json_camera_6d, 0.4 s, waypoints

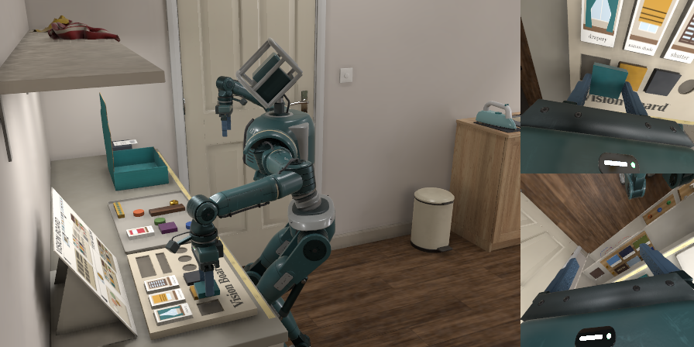R -149 -192 2286, 2 95 33, -8 33 -94, 110. L -137 284 1313, 2 94 33, -32 -31 90, 55. Base. Camera 767, -2 -94 -33
{"right": {"position": [-0.149, -0.192, 2.286], "rotation": [0.997, 0.010, -0.080, -0.079, 0.327, -0.942], "gripper": 0.110}, "left": {"position": [-0.137, 0.284, 1.313], "rotation": [-0.946, 0.123, -0.299, -0.323, -0.306, 0.896], "gripper": 0.055}, "base": [0.000, 0.000, 0.000]}

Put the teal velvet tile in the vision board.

{"right": {"position": [-0.149, -0.191, 2.286], "rotation": [0.997, 0.010, -0.080, -0.079, 0.327, -0.942], "gripper": 0.110}, "left": {"position": [-0.131, 0.299, 1.291], "rotation": [-0.935, 0.141, -0.326, -0.354, -0.292, 0.888], "gripper": 0.045}, "base": [0.000, 0.000, 0.000]}
